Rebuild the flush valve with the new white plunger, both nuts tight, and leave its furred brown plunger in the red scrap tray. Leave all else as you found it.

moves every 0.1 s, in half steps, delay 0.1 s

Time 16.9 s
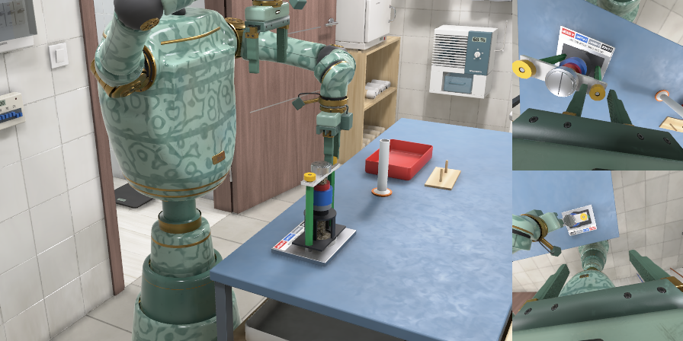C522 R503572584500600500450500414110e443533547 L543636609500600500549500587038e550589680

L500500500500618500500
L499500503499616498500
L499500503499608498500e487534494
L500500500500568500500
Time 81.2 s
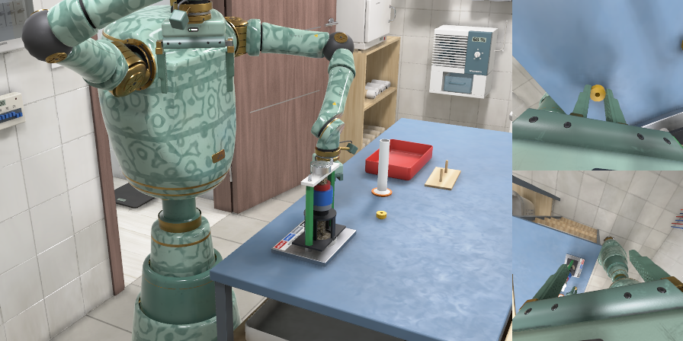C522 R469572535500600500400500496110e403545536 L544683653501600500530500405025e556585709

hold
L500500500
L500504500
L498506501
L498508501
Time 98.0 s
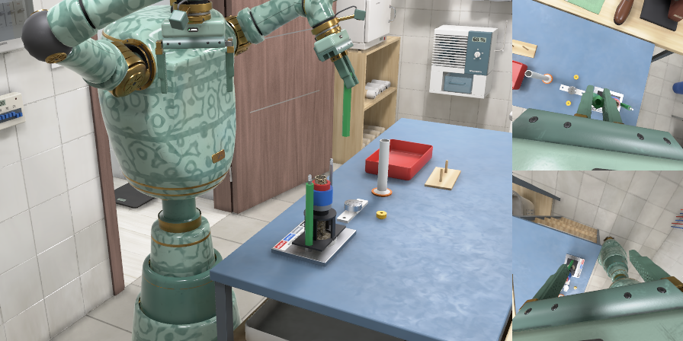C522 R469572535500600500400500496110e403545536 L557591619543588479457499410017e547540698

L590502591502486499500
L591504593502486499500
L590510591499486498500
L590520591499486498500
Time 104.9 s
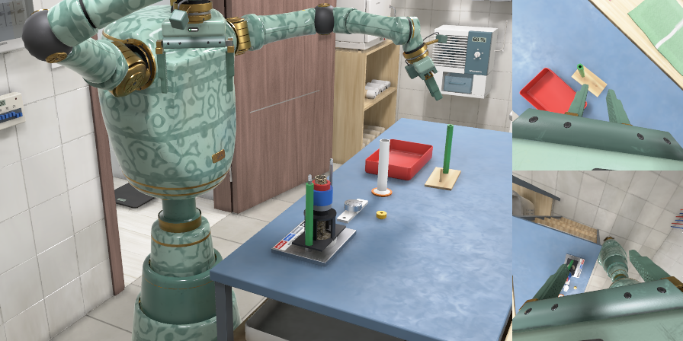C522 R469572535500600500400500496110e403545536 L626617693548588499499500400034e549569744

L440400437500510500500
L441402439501510502500e498450482
L444408442501510502500
L446416444501510502500
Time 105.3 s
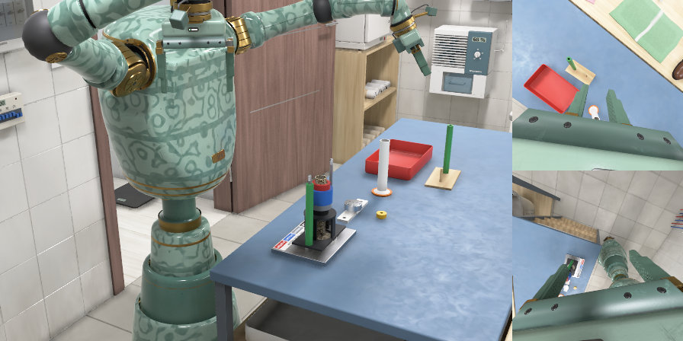C522 R469572535500600500400500496110e403545536 L613596680548587495491500400034e548560743

L446432444500510500500
L446450444500508500500
L440474437501508502500
L432494431501510502500
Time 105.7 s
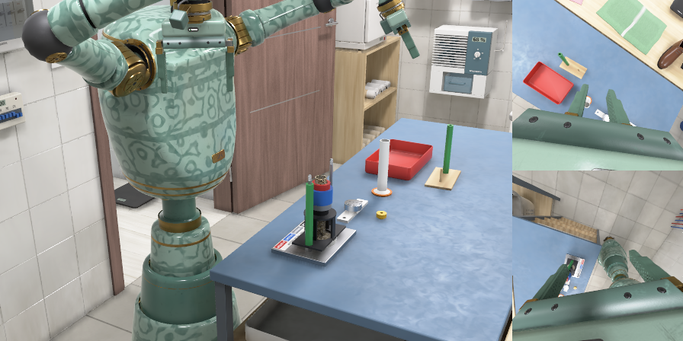C522 R469572535500600500400500496110e403545536 L602583668548587492485500401034e548552737

L425518423500510500500
L419534419498510501500
L417546417498510501500
L419552417500512500500
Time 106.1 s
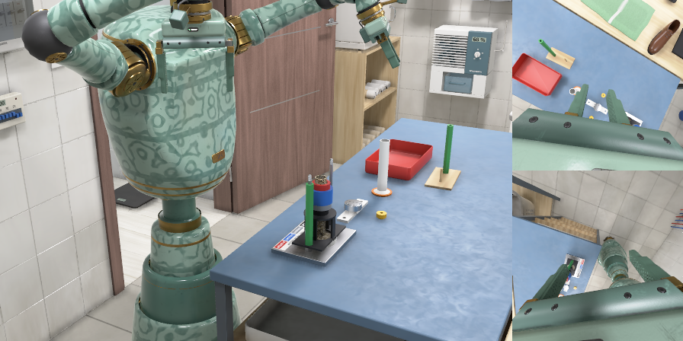C522 R469572535500600500400500496110e403545536 L585588651547587489477500403034e549548729

L419554417501512502500
L417552417499512503500
L417554417498512501500
L417554417500510500500
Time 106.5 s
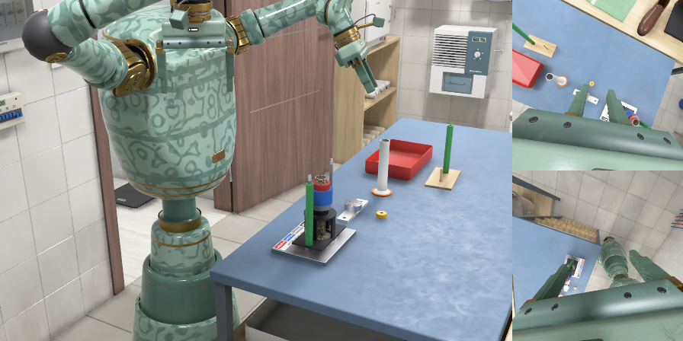C522 R469572535500600500400500496110e403545536 L567599632546588485469500405034e551547714

L419552417500510500500
L419552417498512501500
L417554417498512501500
L419552417498512501500
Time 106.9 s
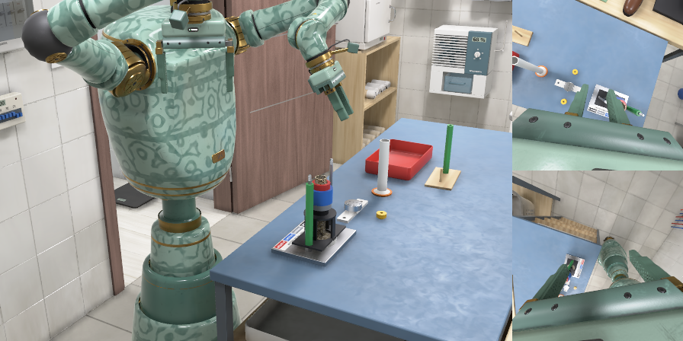C522 R469572535500600500400500496110e403545536 L550611614545588482462500408034e550549693

L419552417500512500500
L419552419500510500500
L425548423498510501500
L432542431498510501500
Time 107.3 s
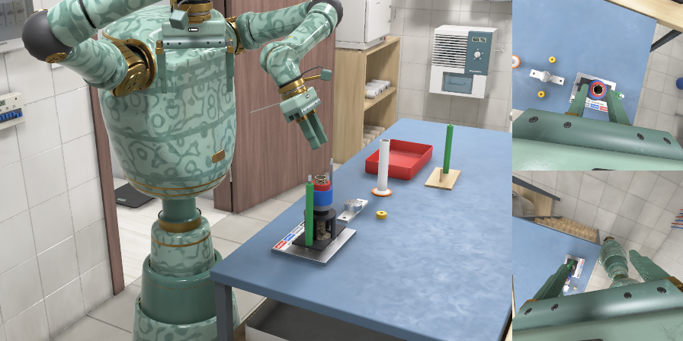C522 R469572535500600500400500496110e403545536 L532623596543588479455500411034e543554671

L448532447498508501500
L466522465498506501500
L484510482
hold
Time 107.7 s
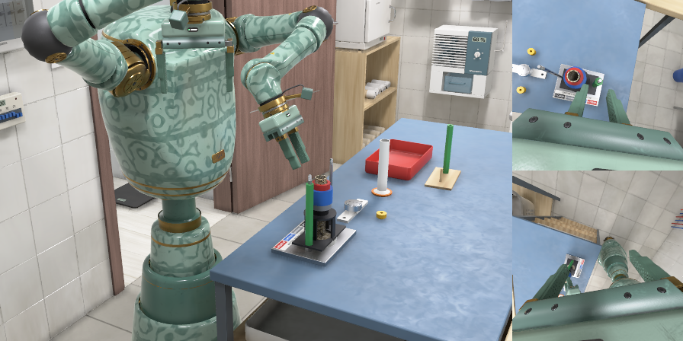C522 R469572535500600500400500496110e403545536 L522629586542588476450500413034e535560659

L500500500
hold
hold
hold
L511520496
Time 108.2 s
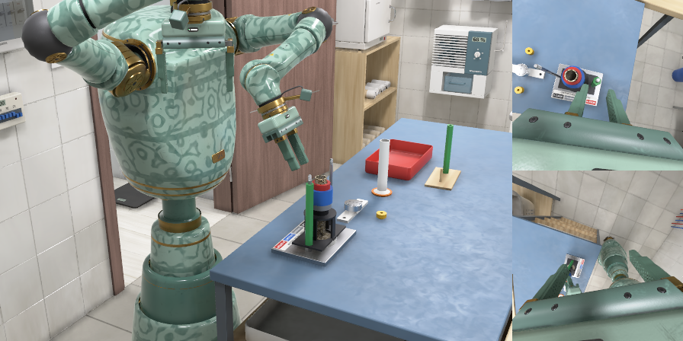C522 R469572535500600500400500496110e403545536 L522630586541588476450499413034e534561658

L522542489
L529560485
L531566484
L525556486
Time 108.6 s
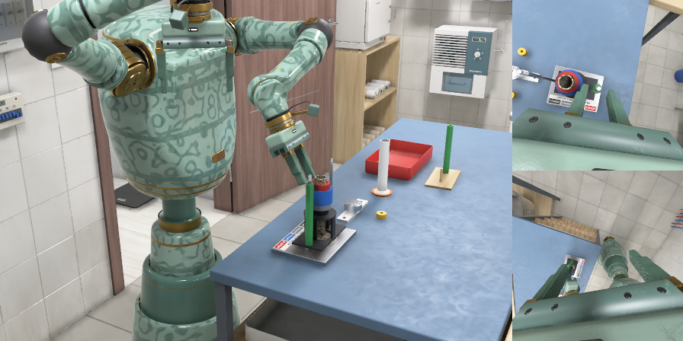C522 R469572535500600500400500496110e403545536 L527640583541588476450500413034e535567657

L518538490
L511520494
L504506499500502500500
hold
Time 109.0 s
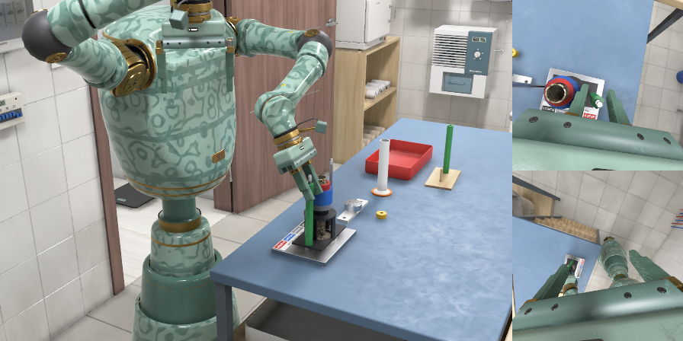C522 R469572535500600500400500496110e403545536 L530647581541588476450500413034e535575656

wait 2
R501500502
R503502503501498497500
R506504504503494497500
R509506508504490494500
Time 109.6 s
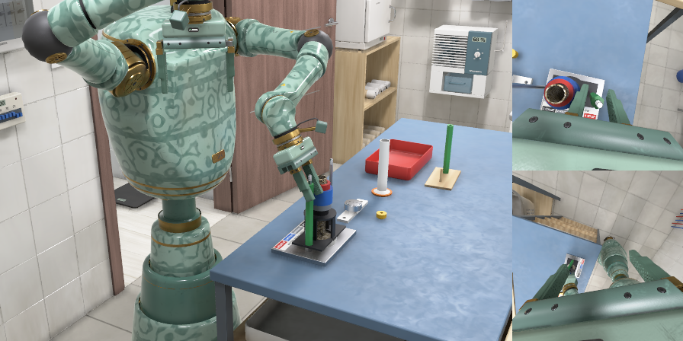C522 R470572535500600500400500495110e403545536 L530647581541588476450500414034e535575656

R514506510506488492500e497504499
R519508513509486489500e497504499
R524510517510484486500e499510496
R528512521513482483500e499510496
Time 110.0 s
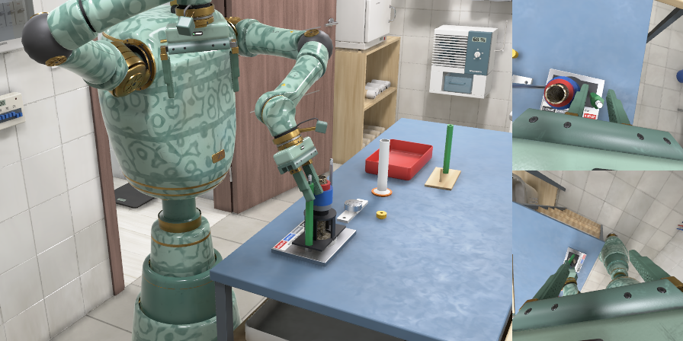C522 R473574537506600505401506486110e403546535 L531647581541588476450500414034e535575657

R531510526515480481500
R536506533517480476500
R541502537521482472500e496516495
R545496542526484469500e494516496
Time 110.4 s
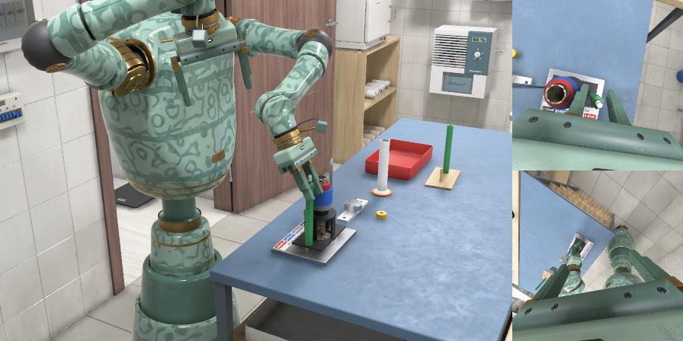C522 R480576543518597518406522474110e403550534 L531647581541588476450500414034e535575657

R549490547529486466500e496518495
R552482551532488462500e494524494
R554468552537492457500e492524494
R553456548540498456500e488524495
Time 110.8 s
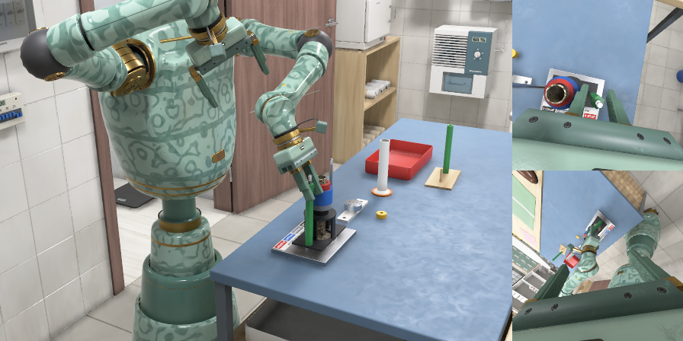C522 R490574553537584540418550472110e402553533 L530647581541588476450500414034e535575656

R553442542545504456500e488526495
R552430532549510455500e486528496
R551420515553518456500e482528497
R547412496557526456500e487526498
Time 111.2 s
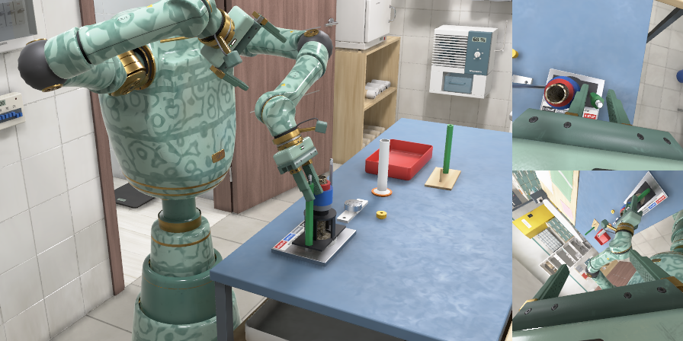C522 R502563562561551561439579494110e401558532 L530647581541588476450500414034e535575657

R542410474561532462500e485526499
R536414449565538467500e483528499
R531422427567542472500e485522500
R523434409567546479500
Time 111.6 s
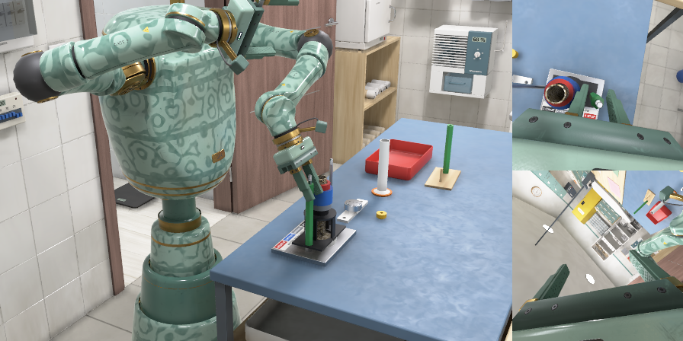C522 R512544557583503556467584543110e398563532 L530647581541588476450500414034e535575657

R518450400569546486500
R511470398569544493500
R506490401567542500500
R504510413566538508500
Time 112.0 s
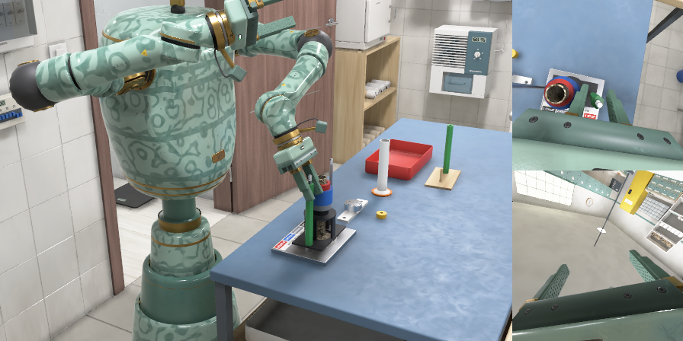C522 R516533536595474520497553585110e395567532 L530647581541588476450500414034e535575657

R500528429563532513500e497504499
R499542446561526520500e501510497
R500562462559520527500e504506499
R498570482556516530500e506502498
